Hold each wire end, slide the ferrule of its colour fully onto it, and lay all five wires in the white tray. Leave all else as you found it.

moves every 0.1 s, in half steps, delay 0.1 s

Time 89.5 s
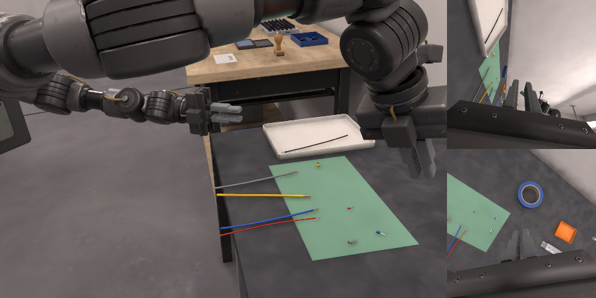C527 R565580373538592509578474443008e482514344 L504592471592500462500400500014e378585514

R488554532490464501500e512556502
R489546542490464501500e513554506
R492540547490464499500e516544514
R495532553492464497500e516536516
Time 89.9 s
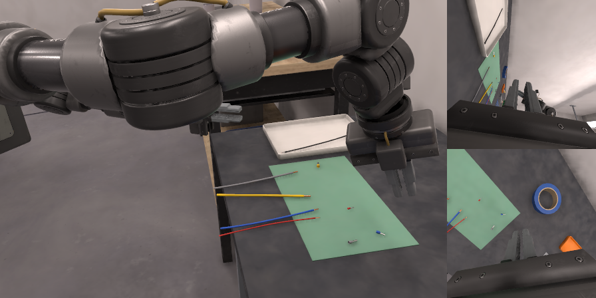C527 R563591380535593512590471467008e484525345 L504592471592500462500400500014e378584514

R495524553492466497500
R497518555494466497500
R498512551494470497500
R500508546494472497500e515518522 Le498500500
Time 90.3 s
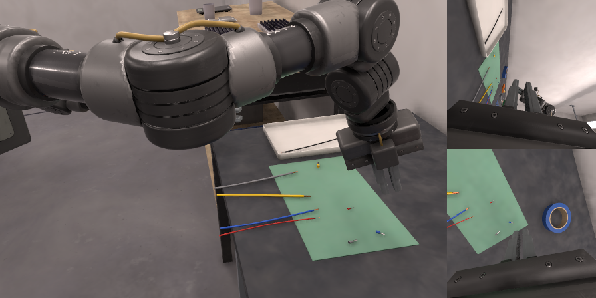C527 R562596391533593515594468492008e488532348 L504592471592500462500400500014e378585514

R501502542493476495500
R501498540493478495500
R498500534494480497500
R499500526496486497500
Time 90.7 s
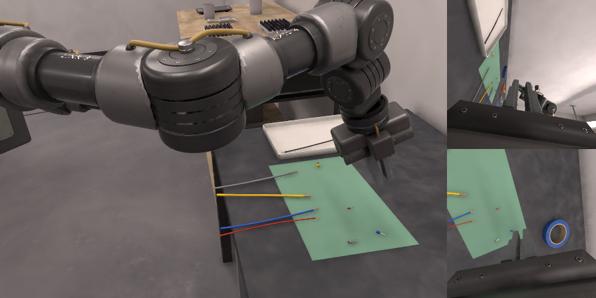C527 R562597399533593516593465509008e490536353 L504592471592500462500400500014e378585513

R500498518498490496500
R499498510
R499498504500496500500
hold
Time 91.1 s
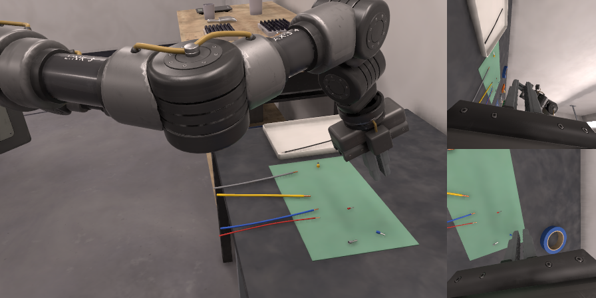C527 R562597402534593517592464516008e491537355 L504592471592500462500400500014e378585513

R500498500500500500500
hold
hold
R498508498494490503500
R496516497489480507500
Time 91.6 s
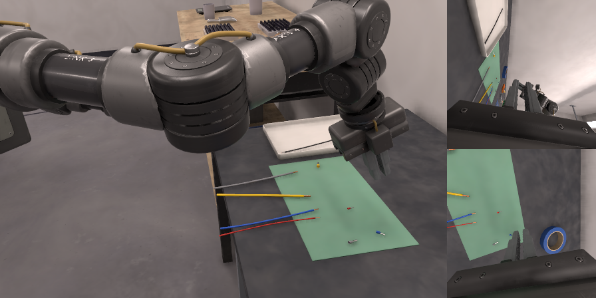C527 R562597402533593517592464517008e491537355 L504592471592500462500400500014e378585513

R496526497483470512500e519506536
R493530495482464514500e519496540
R493530493480460515500e520488544
R491538489478454517506e525484555
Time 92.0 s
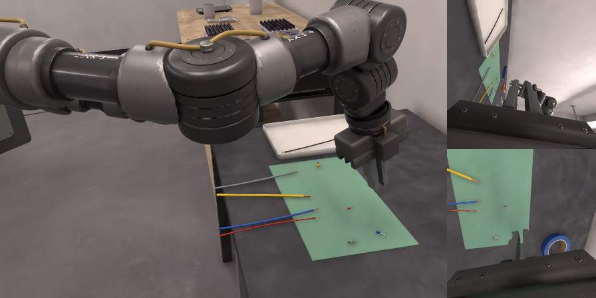C527 R561602401522597512588475541008e495538361 L504592471592500462500400500014e378585513

R490554485477442523500e530484581
R492562481479440525500e530492595
R493558479484452520500e523502584
R494546481489472511500e515508553
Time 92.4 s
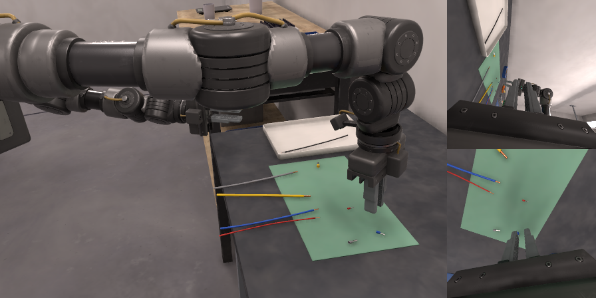C527 R560612399506600504571493570014e500535377 L503592471592500462500400500014e378585513

R496530484495488505500e505508526
R497518490
hold
hold
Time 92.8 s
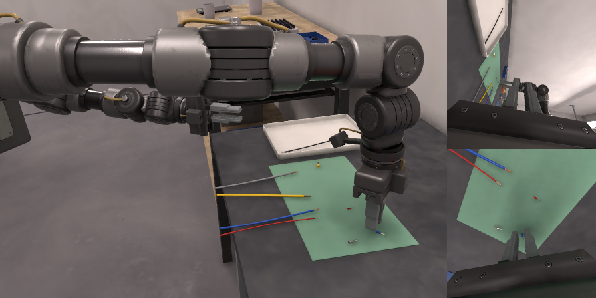C527 R559619396500600500561500579014e502537384 L503592471592500462500400500014e378585513

hold
hold
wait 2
R500506498500496500500
R501512496500492500500
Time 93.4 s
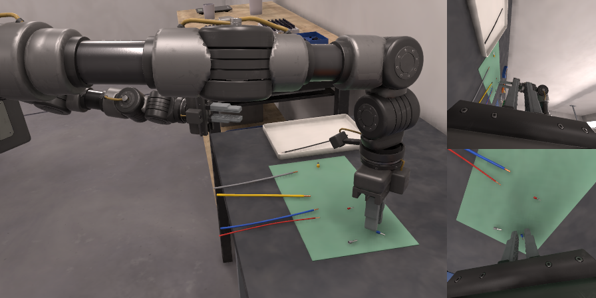C527 R559619396500600500561500579014e502537384 L504592471592500462500400500014e378584513

R501516496
R502514498
R500510500e500498500
hold
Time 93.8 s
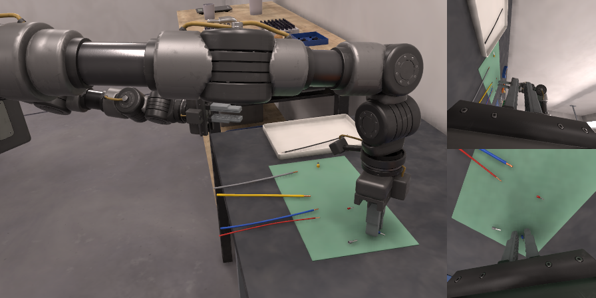C527 R559622395500600500559500581014e502538385 L504592471592500462500400500014e378584513

hold
R500502500
R500502500500500500486
hold
hold
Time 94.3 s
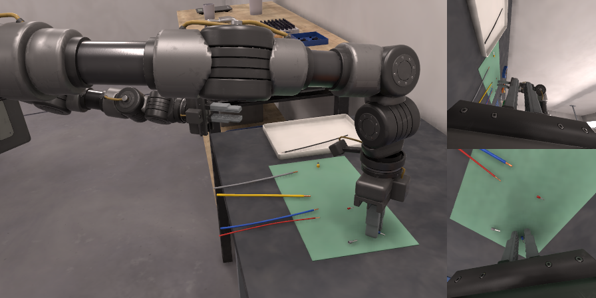C527 R559623395500600500559500581014e502538384 L503592471592500462500400500014e378585513

hold
hold
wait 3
R500492500
R499482504500504500500
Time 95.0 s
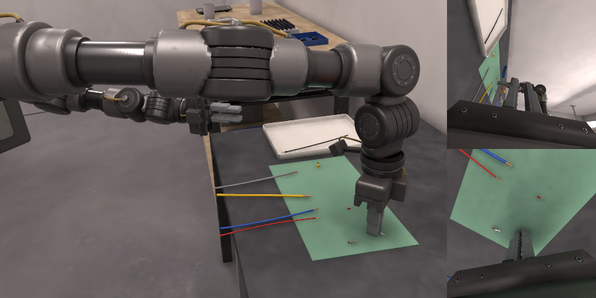C527 R559623395500600500559500581004e502538384 L503592471592500462500400500014e378585513

R492468515500510502500
R484458532500516504500e498470502
R475454558501526506500e501460510
R464458581501534508500e502458516
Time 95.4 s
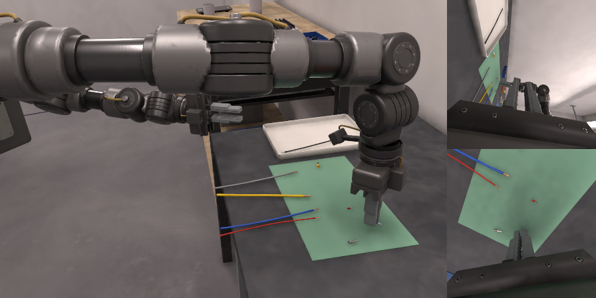C527 R558618397499600500562500578004e502534384 L504592471592500462500400500014e378585513

R456466600499538508500e502462532
R451472609499542510500e503466544
R450474615497544510500e504472552
R450474615497544510500e502470560
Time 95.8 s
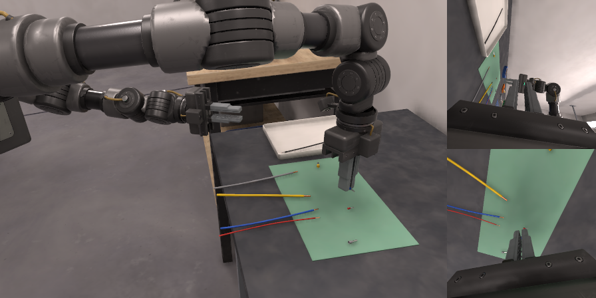C527 R550610417494600501581505558004e502526389 L504592471592500462500400500014e378585513

R450476615497544510500e500472564
R450474613497544510500e497474573
R450474615497544510500e495478573
R450474615495544511500e490480582
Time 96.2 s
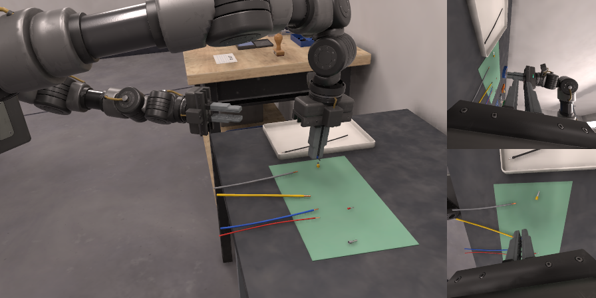C527 R540605441487599502595511530004e502520402 L504592471592500462500400500014e378584513

R450474613495544511500e487478586
R448474613493544511500e481478587
R441472606493544509500e481482573
R431472591493542509500e483480557
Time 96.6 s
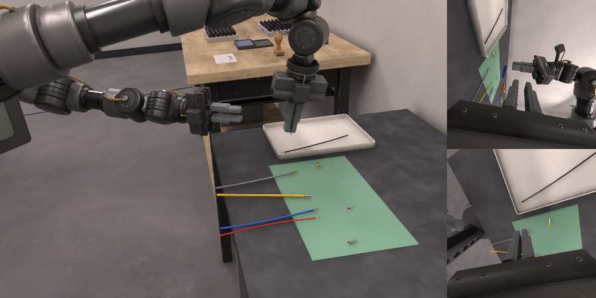C527 R531600461482598503598518503004e499516420 L504592471592500462500400500014e378585513

R422476568493540511500e491484521
R417478549495536509500e496480500
R429484525495526507500e500482484
R443486511497516504500e501486480
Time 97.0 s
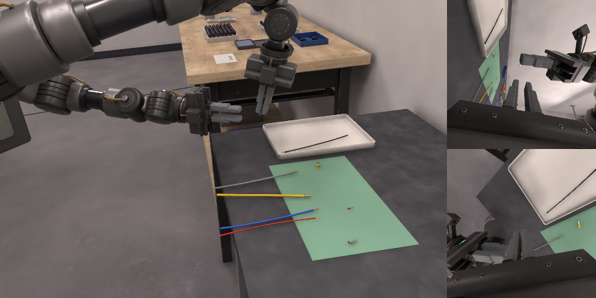C527 R514595480476597504592524470004e497512426 L503592472592500462500400500014e378585513

R464494501499508504500
R480498499
hold
hold
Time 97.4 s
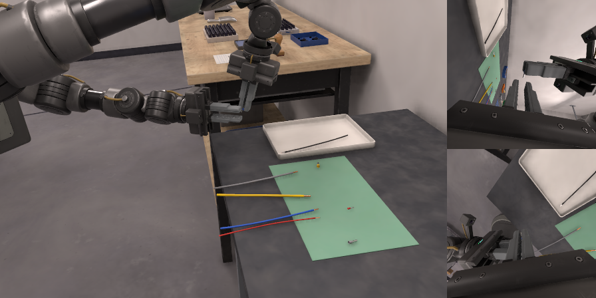C527 R505593481474596504589526463004e497510423 L503592471592500462500400500014e378585513

hold
hold
R495500495
R493500489
R492498485
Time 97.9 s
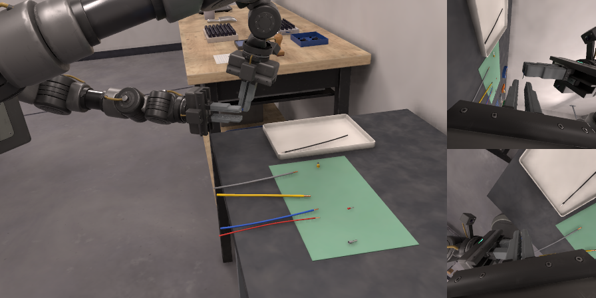C527 R505593481474596504589526463004e498511423 L503592472592500462500400500014e378585514

R494498487
R495498491
R497500494
hold
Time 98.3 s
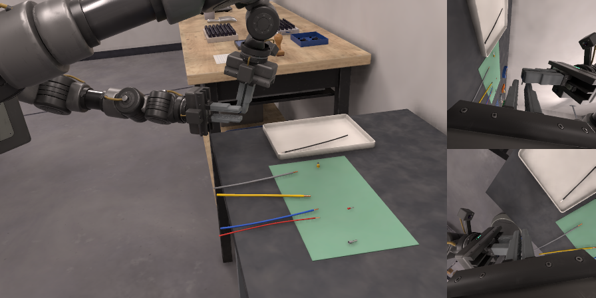C527 R504593478474596504589526463004e498511419 L503592471592500462500400500014e378585514

hold
L500500500500500500486
hold
hold
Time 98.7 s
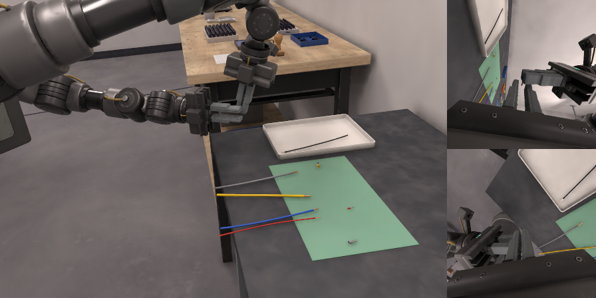C527 R504593478474596504589526463004e498511419 L504592471592500462500400500012e378585513

hold
hold
hold
R498500500500500500510
hold
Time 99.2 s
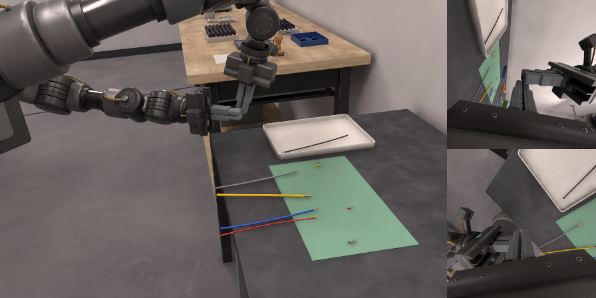C527 R504593478474596504589526463004e498511419 L504592471592500462500400500002e378585513

hold
hold
R502498502
R507498505
R519498508504490498500
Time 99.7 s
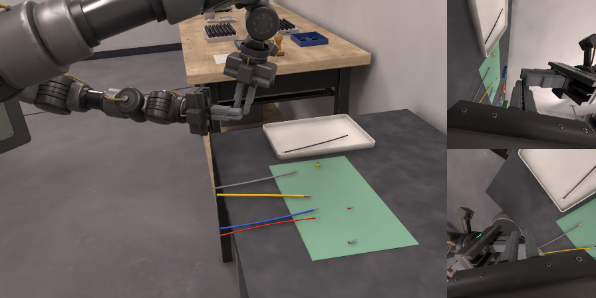C527 R504593478474596504589526463014e498511419 L504592471592500462500400500002e378585513

R541498507507474495500
R562502492511454493500
R575508470515434488500
R574516444516416486500
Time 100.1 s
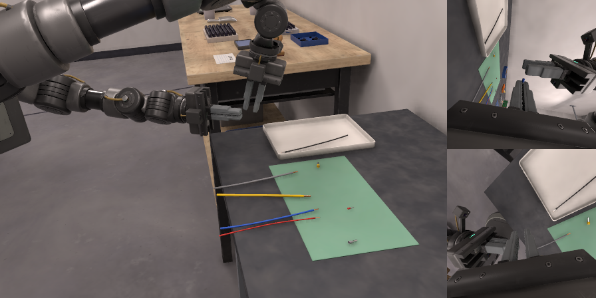C527 R511593478476597504595525480014e497510423 L504592471592500462500400500002e378585513

R560524418518402484500
R542532400516396484500e517510413
R526538388514392484500e519524393
R518540383512392484500e514526387
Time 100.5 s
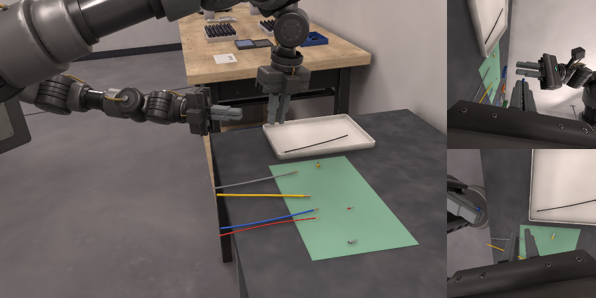C527 R523597466482598503592515537014e499510413 L504592472592500462500400500002e378585513

R516540383510390485500e506526384
R516540383508390485500e500536387
R516540383504394485500e493536392
R513540392502408488500e490542404
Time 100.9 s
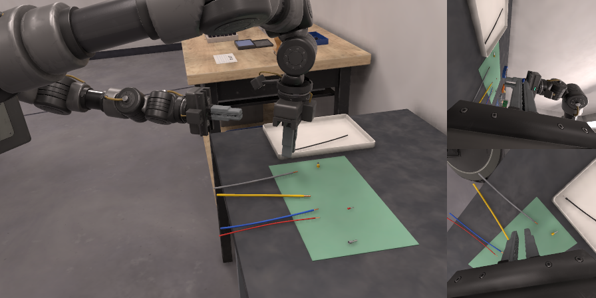C527 R527605442492600502541502591014e501516390 L504592471592500462500400500002e378585513

R510540406501428492500e488542419
R508540420499450494500e486536433
R508538438498472496500e488530451
R505528459e492526469
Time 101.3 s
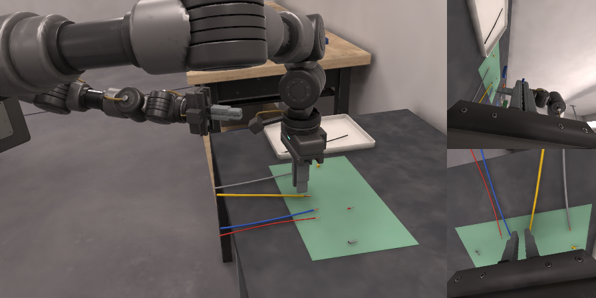C527 R530614421499600501482499598014e498524372 L504592471592500462500400500002e378584513

R503518473500498500500
R502510486
hold
R498500500
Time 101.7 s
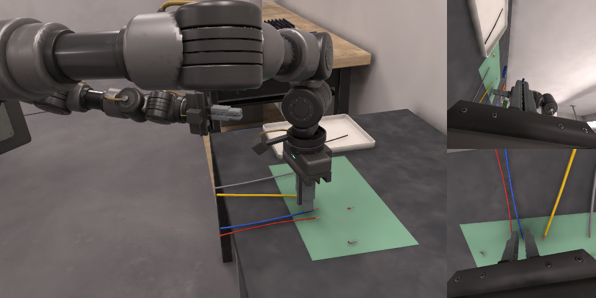C527 R531619413500600500474500597014e497528368 L504592471592500462500400500002e378585513

hold
hold
R498506502
R495512505
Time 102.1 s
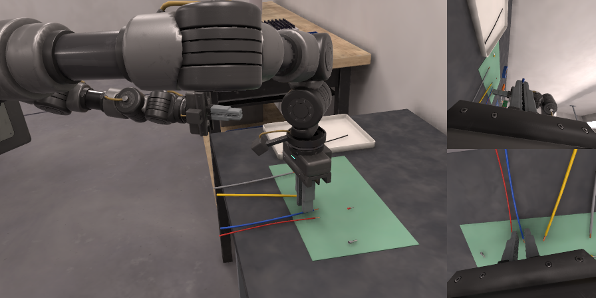C527 R531619412500600500474500597014e497528367 L504592471592500462500400500002e378585513

R497516504
R498514502
R500510500
Re500510500
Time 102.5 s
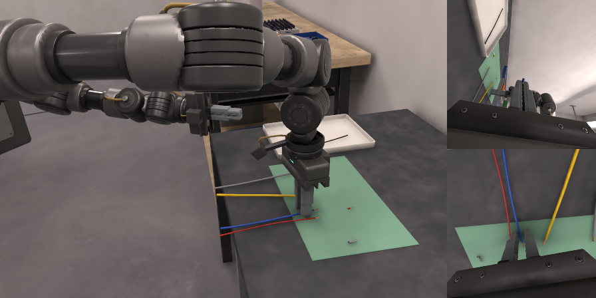C527 R531622413500600500474500597014e497529368 L504592471592500462500400500002e378585513

hold
R498502500500500500486
hold
hold
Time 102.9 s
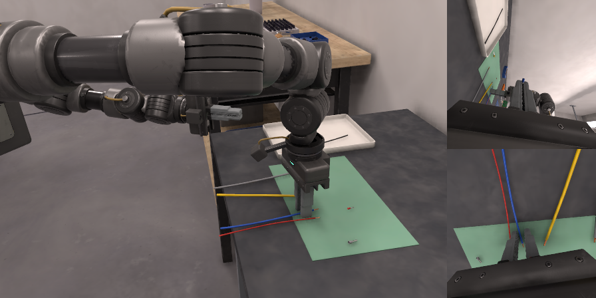C527 R531623413500600500474500597014e497530368 L504592471592500462500400500002e378585514

hold
hold
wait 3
R498492500
R494480501500502500500
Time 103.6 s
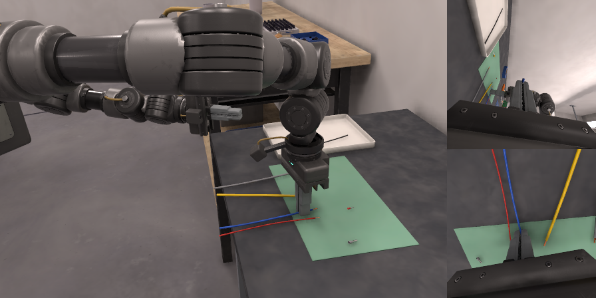C527 R530623413500600500474500597002e497530368 L504592471592500462500400500002e378585514

R488460500500506500500
R482446504500512500500 L498498500
R485438522500524502500
R492440545501536506500
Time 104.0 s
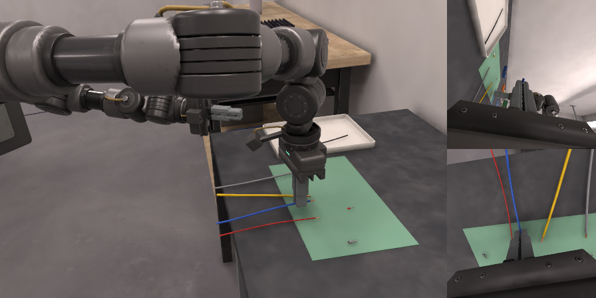C527 R528616413500600501479499598002e496529365 L504592471592500462500400500002e378585514

R503450576501554508500
R512464599499568510500e524456594
R519474617499578510500
R524474624499582510500e518468629
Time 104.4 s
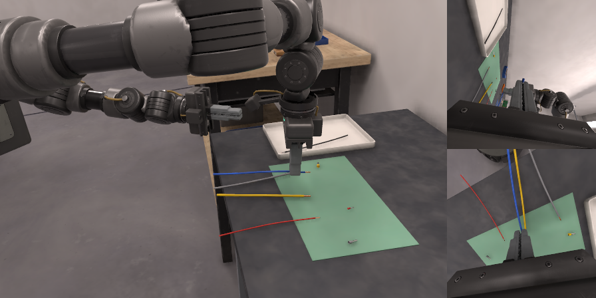C527 R528606424496600502508499600002e499523377 L504592471592500462500400500002e378585514

R524478628497584510500e509476638
R524478626496584513500e500484645
R522478624494584513500e487490653
R517478623494584513500e474498662
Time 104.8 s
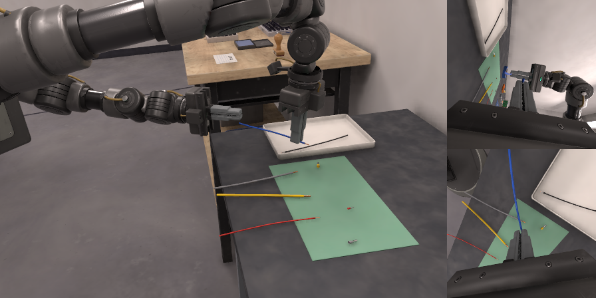C527 R533601453489599504567504574003e502517405 L504592471592500462500400500002e378585513

R500476613491584511500e467504641
R476478598491582511500e470498597
R441480576490580513500e486486532
R414480557490580515500e502480484
